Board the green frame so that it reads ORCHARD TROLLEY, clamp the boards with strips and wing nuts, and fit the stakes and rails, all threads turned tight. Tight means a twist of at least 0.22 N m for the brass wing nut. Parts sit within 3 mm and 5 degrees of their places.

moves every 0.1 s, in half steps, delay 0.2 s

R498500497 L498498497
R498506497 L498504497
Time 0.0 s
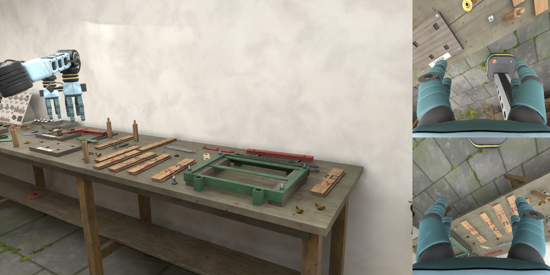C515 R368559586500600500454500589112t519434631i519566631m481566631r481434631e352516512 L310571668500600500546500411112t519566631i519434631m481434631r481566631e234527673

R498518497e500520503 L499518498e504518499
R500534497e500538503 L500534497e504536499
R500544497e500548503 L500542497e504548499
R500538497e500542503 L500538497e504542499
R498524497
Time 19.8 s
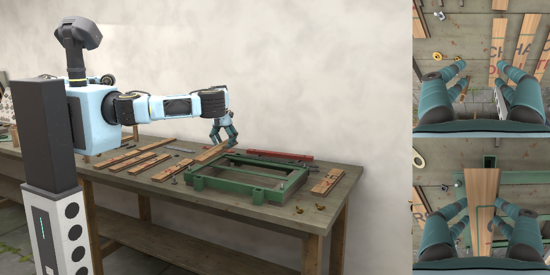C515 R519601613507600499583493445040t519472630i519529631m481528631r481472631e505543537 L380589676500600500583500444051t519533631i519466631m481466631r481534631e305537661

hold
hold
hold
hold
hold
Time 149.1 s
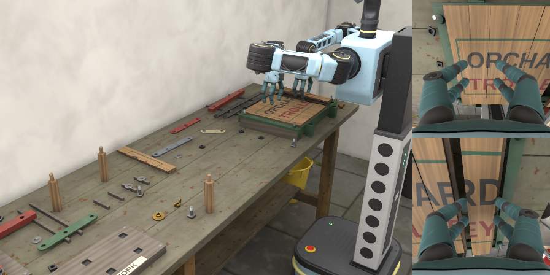C524 R616666740503600509559491580042t519471630i519530631m481529631r481471631e674603782 L572654693500600500560500580046t519532631i519469631m481469631r481532631e550589620

R506508495
R505506496498500497500
R503506498496500495500
R502506499e493498498
Rt500510498i500484496m500482495r500518495e497498500
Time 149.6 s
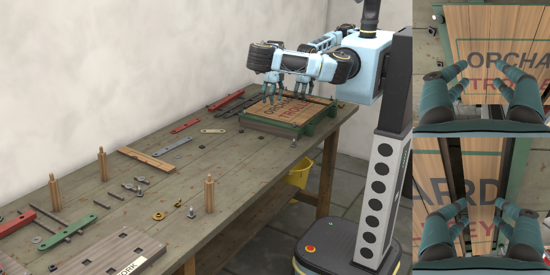C524 R617668739504600508559491580042t519471630i519530631m481529631r481471631e674604782 L572654693500600500560500580046t519532631i519469631m481469631r481532631e550589620

Rt500503500i500495499m500494499r500506499
Rt500499500i500501500m500501500r500499500
Rt500497500i500503500m500503500r500497500
Rt500497500i500503500m500503500r500497500
hold
Ri500502500m500502500
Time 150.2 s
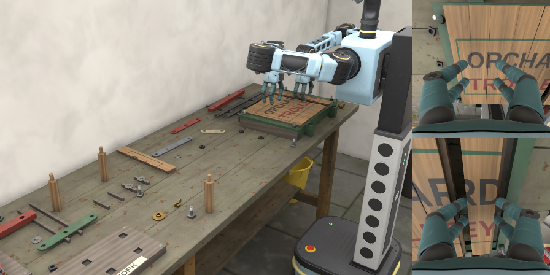C524 R617669739505600507559491581050t519468631i519534630m481533631r481467631e674603782 L572654693500600500560500580046t519532631i519469631m481469631r481532631e550589620

Rm500502500
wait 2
R500500500
R500498500497500502500
R501496502494500505500
R504492502484500512500
R504488502475500520500
R505484503470500524500t500499500r500499500
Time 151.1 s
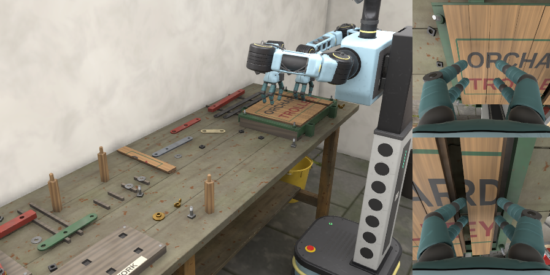C524 R617668739504600505559494581050t519468631i519534630m481534631r481467631e676603782 L572654693500600500560500580046t519532631i519469631m481469631r481532631e550589620

R504484502472500522500
R498488494480500516500t500499500
R489494483t500499500
R484498477
R482500474
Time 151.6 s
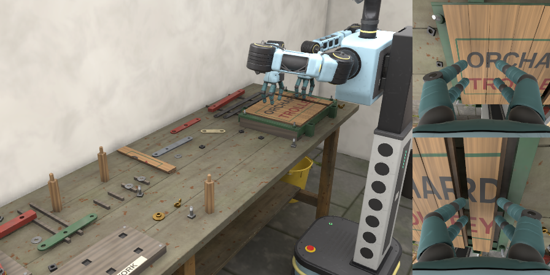C524 R617666739490599487558517580051t519467631i519534630m481534631r481467631e688604784 L573654693500600500560500580046t519532631i519469631m481469631r481532631e550589620

R485500474i500500501
R488498479
R493498485i500499501m500499501
hold
Ri500498500
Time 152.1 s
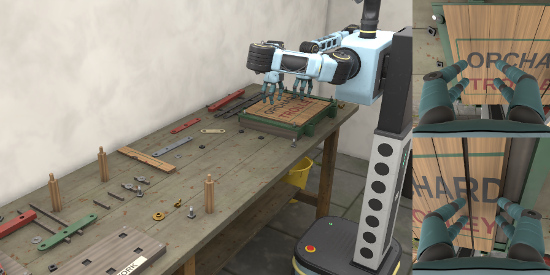C524 R613666735489598486558518580053t519466631i519536631m481535631r481467631e683605783 L572654693500600500560500580046t519532631i519469631m481469631r481532631e550589620

hold
hold
R501492502m500500499 L494498492t500502500i500497500m500497500r500502500
R502484503 L483498485501502502500
R502470503505502496500 L462496474502502503500t500502500
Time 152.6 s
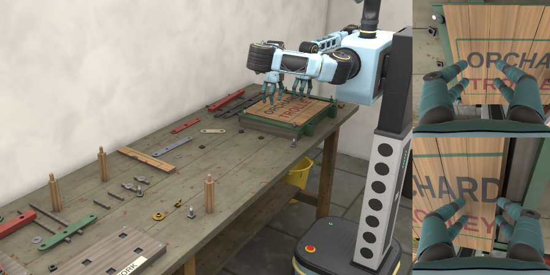C524 R613665734489598486558518580052t519466631i519534631m481534632r481467631e683605783 L572654693500600500560500580047t519532631i519469631m481469631r481532631e550589620

R504458502509502493500i500500499e483472501 L443494463505502506500
R503452500516500488500 L421492448505502509500r500501500
R502450499520500484500i500501500 L405490438506502511500e514502418
R500460497519500485500 L393488432507502512500
R500472497516500488500 L389488430508502514500
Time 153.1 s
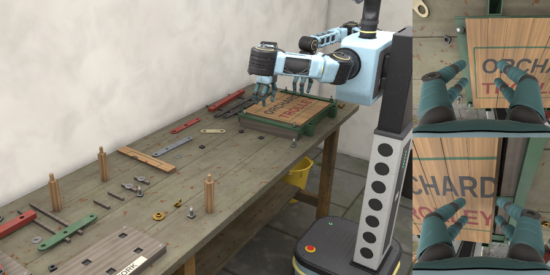C524 R613657735494600493559509580052t519466631i519534631m481534631r481467631e679600783 L559653685496600503561500579051t519534631i519467631m481467631r481533631e551590608

L389490430507502515500
R502492499 L389488430507502515500
L389488430506502513500
L387488431506502513500
L387488428507502512500
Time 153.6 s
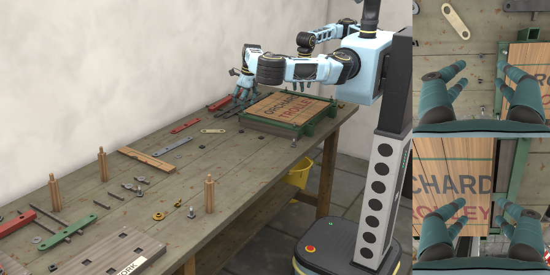C524 R613654735500600500559500581052t519466631i519535631m481534631r481467631e674597782 L535651671487599509562501578051t519534631i519466631m481467631r481534631e556593590

L389488430507502512500
L395490435507502512500
L404490440506502513500
L420492451504502512500
L436492461503502510500
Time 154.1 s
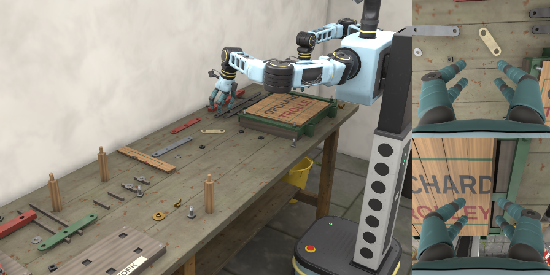C524 R613654735500600500559500581052t519466631i519535631m481534631r481467631e674597782 L512649657480597515564501577051t519534631i519466631m481467631r481534631e561596582

R503500500 L456494474
L471494482502500506500
hold
hold
L502498499
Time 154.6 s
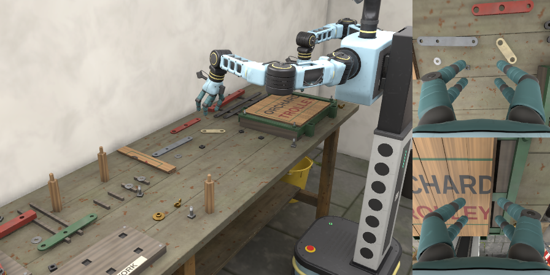C524 R613654735500600500559500581052t519466631i519535631m481534631r481467631e674597782 L501648651476596517564503577051t519534631i519466631m481467631r481534631e562596581

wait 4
L504498502
hold
hold
hold
B500501500
B502506500
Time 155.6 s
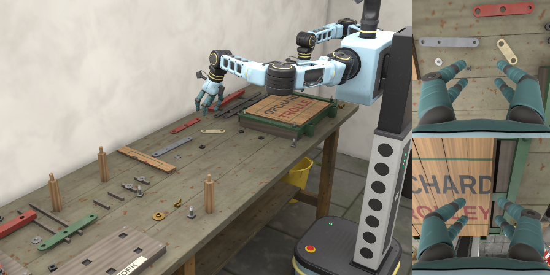C524 R613654735500600500559500581052t519466631i519535631m481534631r481467631e674597782 L502648651475595517564503577051t519534631i519466631m481467631r481534631e562596581

L503498500 B505515500
B509527500
B513537500
B516546500
B519553500
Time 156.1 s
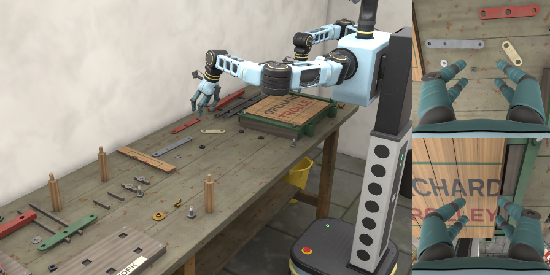C524 R605654729500600500559500581052t519466631i519535631m481534631r481467631e664597776 L493647646475595516564504577051t519534631i519466631m481467631r481534631e553596575

B520558500
B521561500
B521561500
B520559500
B519555500
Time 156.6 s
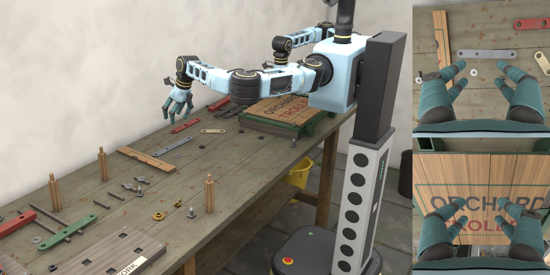C524 R577654711500600500559500581052t519466631i519535631m481534631r481467631e638597758 L466648627475595517564503577051t519534631i519466631m481467631r481534631e526596557

B517549500
B514541500
B511531500
B507521500
B503510500
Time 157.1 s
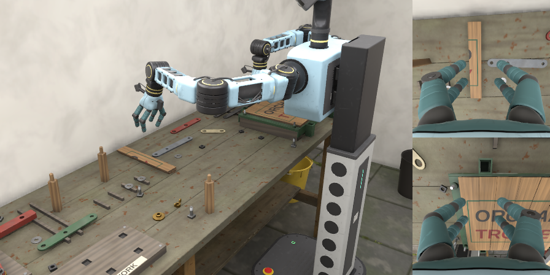C524 R555654695500600500559500581052t519466631i519535631m481534631r481467631e617597744 L443648612476595517564503577051t519534631i519466631m481467631r481534631e505596542

hold
hold
hold
hold
hold
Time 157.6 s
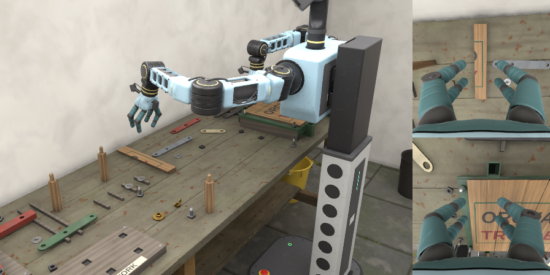C524 R555654695500600500559500581052t519466631i519535631m481534631r481467631e615597742 L443647611475595517564503577051t519534631i519466631m481467631r481534631e503596541

hold
hold
hold
hold
hold
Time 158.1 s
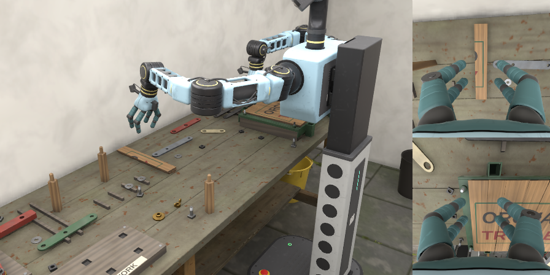C524 R554654695500600500559500581052t519466631i519535631m481534631r481467631e614597742 L442648611475595517564503577051t519534631i519466631m481467631r481534631e503596541

hold
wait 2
L503508500498500497500
L502520499495500494500
L502546499490498487500
L502566496486498483500
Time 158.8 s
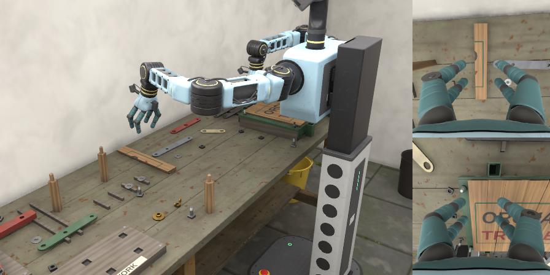C524 R554654695500600500559500581052t519466631i519535631m481534631r481467631e614597742 L442650611478596515564503577051t519534631i519466631m481467631r481534631e502596542

L502588496481498479500
L502598496479498476500
L502592496480498478500
L502578496484498480500
L502562496489500486500
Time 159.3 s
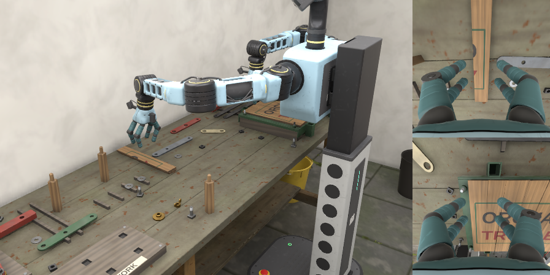C524 R554654695500600500559500581052t519466631i519535631m481534631r481467631e614597742 L442666610492600503563503577051t519534631i519466631m481467631r481534631e497599551

L503548498494500492500
L503538500
L503534500
L503528500
L503522500
